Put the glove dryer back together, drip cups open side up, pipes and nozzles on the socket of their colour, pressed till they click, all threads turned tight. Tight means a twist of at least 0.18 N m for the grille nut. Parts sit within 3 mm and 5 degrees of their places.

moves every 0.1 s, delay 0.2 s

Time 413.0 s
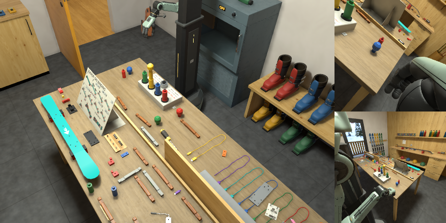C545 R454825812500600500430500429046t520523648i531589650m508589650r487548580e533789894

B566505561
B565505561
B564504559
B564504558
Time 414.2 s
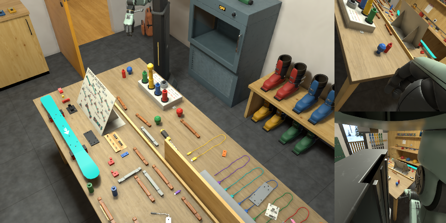C545 R411825823500600500480500402046t520523648i531589650m508589650r487548580e436789933

B545502538
B542502537
B540501534
B537501530
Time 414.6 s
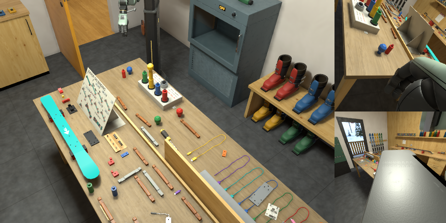C545 R401825822500600500493500400046t520523648i531589650m508589650r487548580e410789934

B533501528
B529501525
B525500520
B522500517
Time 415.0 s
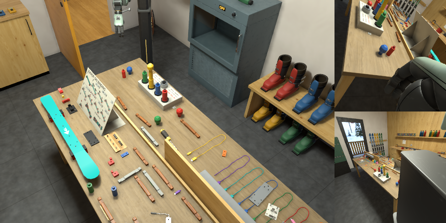C545 R393825820500600500503500400046t520523648i531589650m508589650r487548580e391789933

R500500500 B518500515
B514500513
B510500509
B507500507
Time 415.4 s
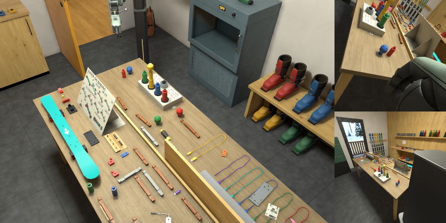C545 R388825818500600500509500400046t520523648i531589650m508589650r487548580e381789931

hold
hold
hold
B501500500
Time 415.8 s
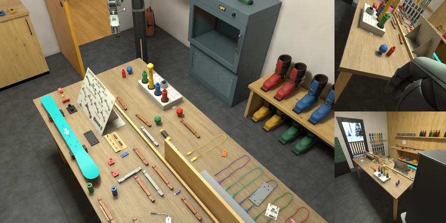C545 R386825818500600500510500401046t520523648i531589650m508589650r487548580e379789931

B503500501
B505500502
B508500504
B511500505
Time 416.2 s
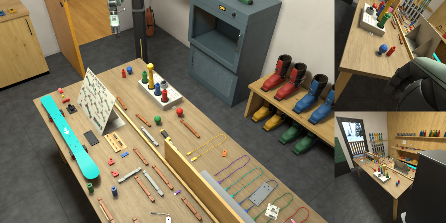C545 R386825818500600500510500401046t520523648i531589650m508589650r487548580e377789931

B514500505
B516500506
B519500507
B521500508
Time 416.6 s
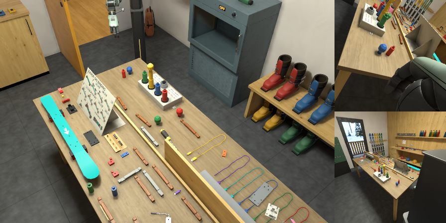C545 R382825817500600500512500401046t520523648i531589650m508589650r487548580e371789930

B524500510
B526500512
B529500512
B531500513
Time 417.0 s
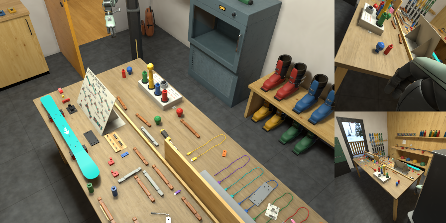C545 R375825815500600500516500401046t520523648i531589650m508589650r487548580e359789927

B534500516
B536500518
B538501519
B541501520
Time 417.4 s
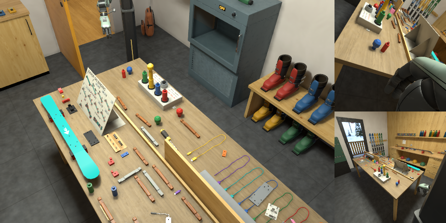C545 R364825812500600500520500402046t520523648i531589650m508589650r487548580e342789923

B543501519
B545501520
B547501521
B549501522
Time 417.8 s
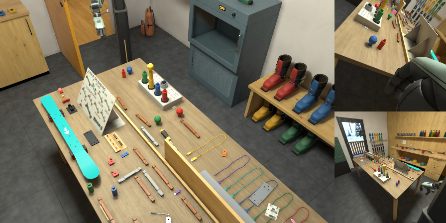C545 R351825808500600500526500403046t520523648i531589650m508589650r487548580e322789917

B550501523
B552501525
B554501526
B556501526
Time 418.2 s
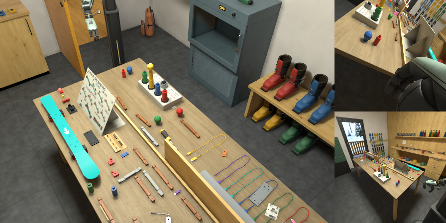C545 R335825801500600500533500406046t520523648i531589650m508589650r487548580e298789908

B557501527
B559502528
B560502529
B561502527
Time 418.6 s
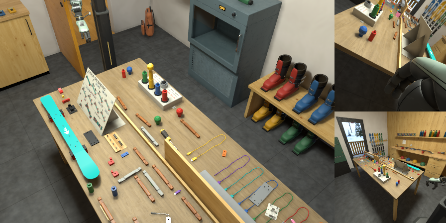C545 R318825793500600500541500409046t520523648i531589650m508589650r487548580e272789896

B562502528
B563502529
B564502529
B564502529
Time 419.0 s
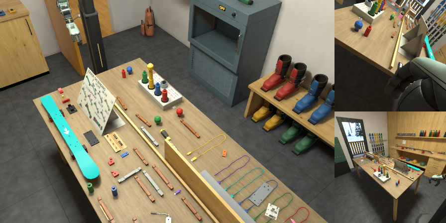C545 R300825782500600500549500413046t520523648i531589650m508589650r487548580e244789880

B565502530
B566502530
B566502530
B566502531
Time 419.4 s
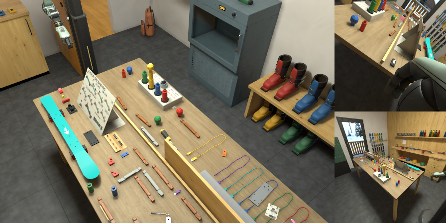C545 R282825768500600500557500418046t520523648i531589650m508589650r487548580e217789861

R501500500 B567502531
B567502531
B567502531
B567502531
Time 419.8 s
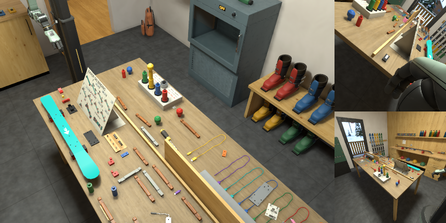C545 R266825753500600500565500424046t520523648i531589650m508589650r487548580e192789839

B567502531
B567502531
B566502530
B565502530
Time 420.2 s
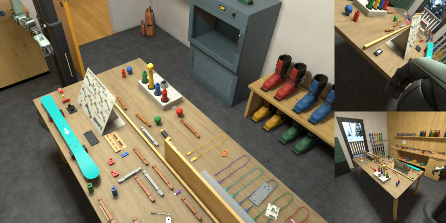C545 R251825736500600500572500431046t520523648i531589650m508589650r487548580e169789814

B564502530
B564502529
B563502529
B562502528
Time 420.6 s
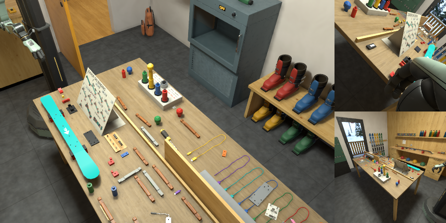C545 R237825718500600500578500438046t520523648i531589650m508589650r487548580e149789788

B561502527
B560502527
B558502526
B557502525
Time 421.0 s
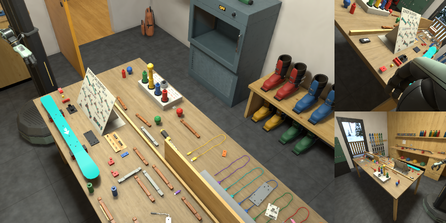C545 R227825700500600500584500445046t520523648i531589650m508589650r487548580e132789761

B556502524
B554501523
B552501521
B550501522
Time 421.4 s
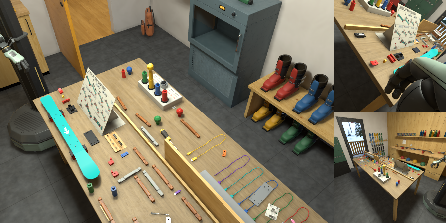C545 R218825682500600500588500453046t520523648i531589650m508589650r487548580e119789736

B549501522
B547501520
B545501519
R500500500 B543501519
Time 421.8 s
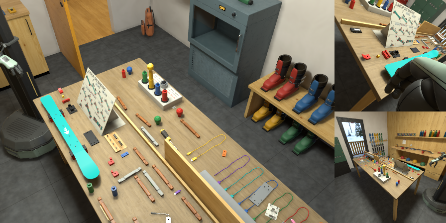C545 R212825666500600500591500459046t520523648i531589650m508589650r487548580e109789713

B541501518
B539501516
B536500514
B534500513
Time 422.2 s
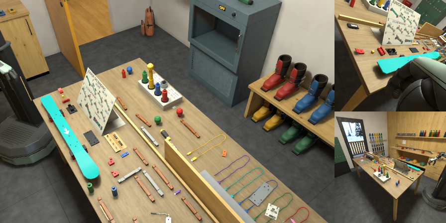C545 R208825652500600500594500465046t520523648i531589650m508589650r487548580e102789693

B532500514
B529500514
B526500512
B524500511
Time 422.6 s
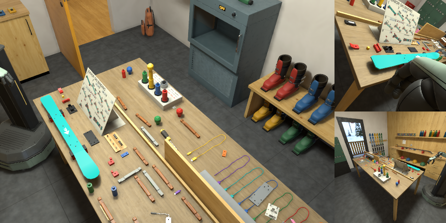C545 R205825640500600500595500470046t520523648i531589650m508589650r487548580e098789678

B522500511
B519500510
B516500508
B514500507
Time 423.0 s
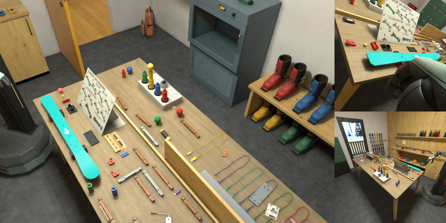C545 R203825633500600500596500473046t520523648i531589650m508589650r487548580e095789667

B511500507
B508500506
B505500504
B503500502
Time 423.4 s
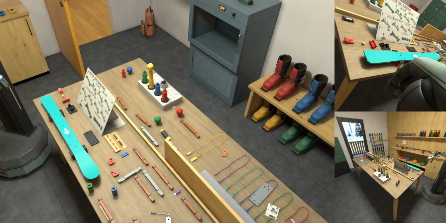C545 R203825629500600500597500474046t520523648i531589650m508589650r487548580e094789661

hold
hold
hold
hold
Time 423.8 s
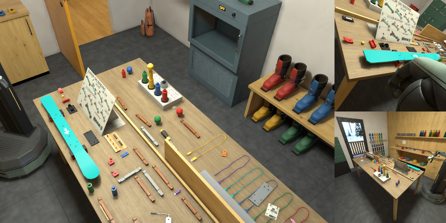C545 R203825628500600500597500475046t520523648i531589650m508589650r487548580e094789660

B503500503
B506500506
B508500509
B510500512
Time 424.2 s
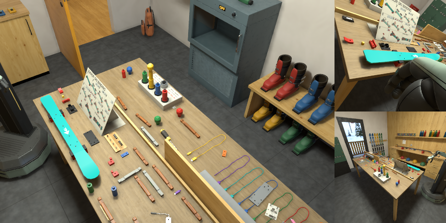C545 R203825628500600500597500475046t520523648i531589650m508589650r487548580e094789659

B513500516
B516500519
B519500522
B521500525
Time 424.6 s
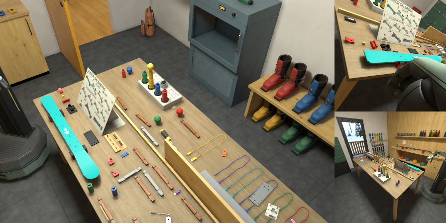C545 R203825626500600500598500480046t520523648i531589650m508589650r487548580e093789651

B523501528
B526501531
B529501532
B530501535
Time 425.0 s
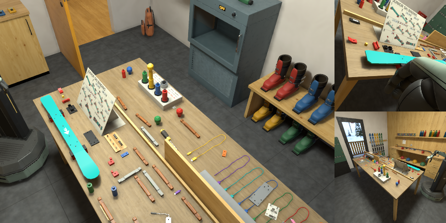C545 R204825622500600500599500488046t520523648i531589650m508589650r487548580e092789637

B532501539
B535501542
B538502545
R501500500 B539502548
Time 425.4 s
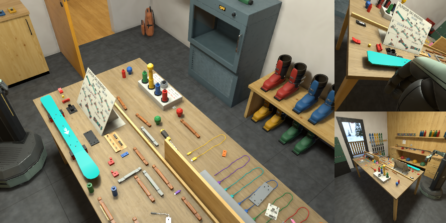C545 R206825617500600500600500499046t520523648i531589650m508589650r487548580e093789618

B541502549
B543502550
B545502553
B547503556
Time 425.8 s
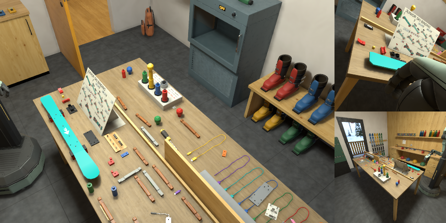C545 R210825611500600500599500515046t520523648i531589650m508589650r487548580e098789594

B548503558
B549503558
B551503560
B552503562
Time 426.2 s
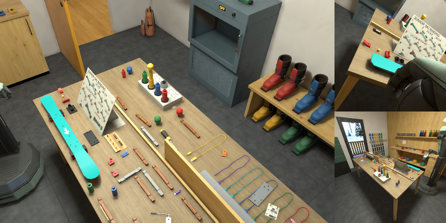C545 R215825604500600500595500532046t520523648i531589650m508589650r487548580e108789567

B553504563
B554504565
B556504565
B556504566
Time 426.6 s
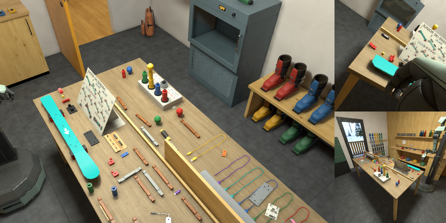C545 R222825598500600500586500550046t520523648i531589650m508589650r487548580e125789540

B557504567
B557504567
B558504568
B558504569
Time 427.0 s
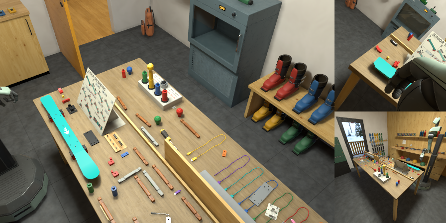C545 R232825592500600500572500570046t520523648i531589650m508589650r487548580e149789516

B558505569
B558505570
B558504567
B558504567
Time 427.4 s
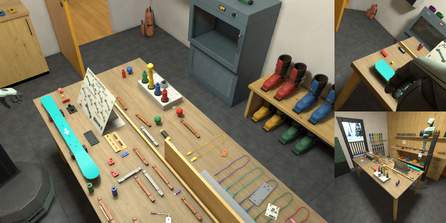C545 R241825589500600500557500582046t520523648i531589650m508589650r487548580e178789496

B558504568
B558504567
B557504566
B556504565
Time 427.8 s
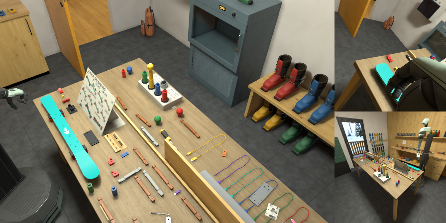C545 R252825589500600500537500593046t520523648i531589650m508589650r487548580e211789484

B555504563
B555504562
B554504561
B552503559
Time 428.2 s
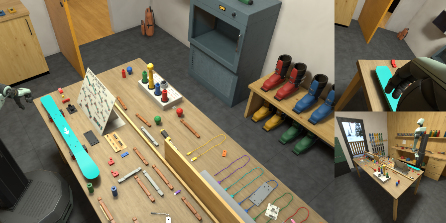C545 R262825590500600500517500599046t520523648i531589650m508589650r487548580e244789479

B551503557
B550503557
B549503555
B547503552
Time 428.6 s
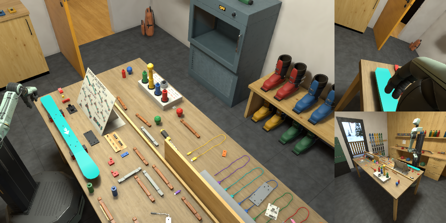C545 R271825593500600500497500600046t520523648i531589650m508589650r487548580e275789481

R500500500 B545502550
B543502548
B542502547
B540502545
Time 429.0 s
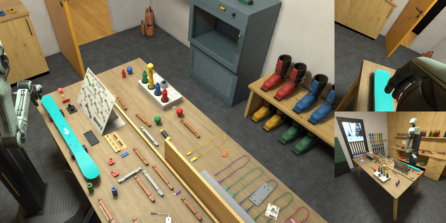C545 R278825598500600500479500598046t520523648i531589650m508589650r487548580e301789487

B538502542
B536501539
B534501536
B531501535
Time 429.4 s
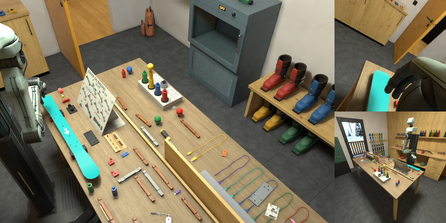C545 R284825603500600500465500594046t520523648i531589650m508589650r487548580e323789497

B529501533
B527501529
B524501526
R500500500 B522500523
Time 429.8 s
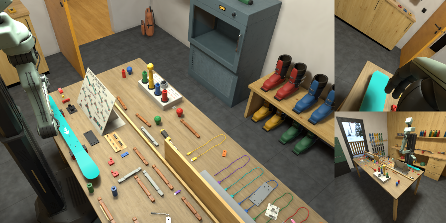C545 R288825607500600500453500588046t520523648i531589650m508589650r487548580e338789506

B520500521
B517500520
B514500518
R500500500 B512500515
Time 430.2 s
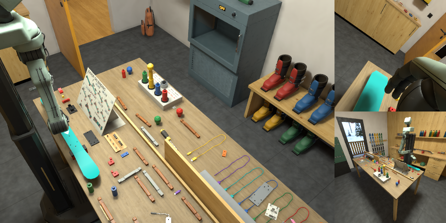C545 R290825610500600500447500585046t520523648i531589650m508589650r487548580e348789513

B510500512
B507500510
B504500507
hold
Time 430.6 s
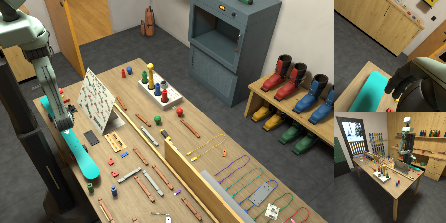C545 R292825612500600500444500583046t520523648i531589650m508589650r487548580e352789516

hold
hold
hold
hold
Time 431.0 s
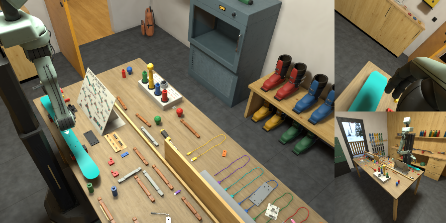C545 R292825612500600500444500583046t520523648i531589650m508589650r487548580e353789517

R504495508 B500500500
R507490517500501500500
R512492530500502500500
R517496542500502500500
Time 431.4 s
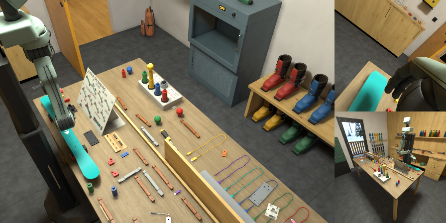C545 R293824615500600500444500583046t520523648i531589650m508589650r487548580e349790519

R520498548500502500500
R521497549500503499500
R522497549500503499500
R522497548500503500500
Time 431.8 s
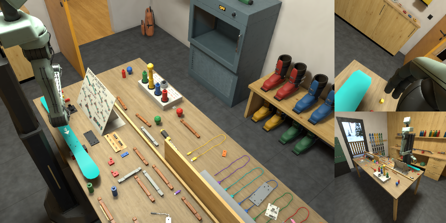C545 R301822633499600500446500584046t520523648i531589650m508589650r487548580e337795534

R523497547501503500500
R524497547501503499500
R527498545
R529498543501503499500
